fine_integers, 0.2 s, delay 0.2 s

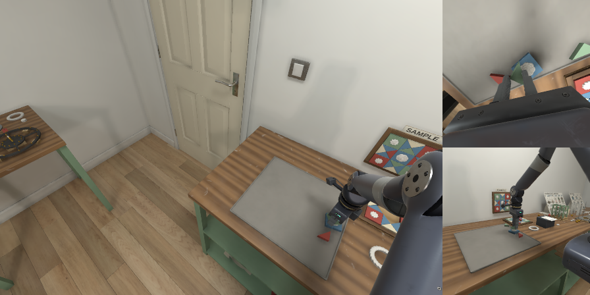R 538 106 63, 0 1 -100, 99 -16 0, 27. Base. Camera 4 207 771, 55 46 -70, 65 -76 0
53757,10579,6325,-23896,-20346,-122,2724,0,0,0

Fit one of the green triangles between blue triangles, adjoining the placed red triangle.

61909,2153,6383,-23119,-21380,-36,2233,2,-6,-3
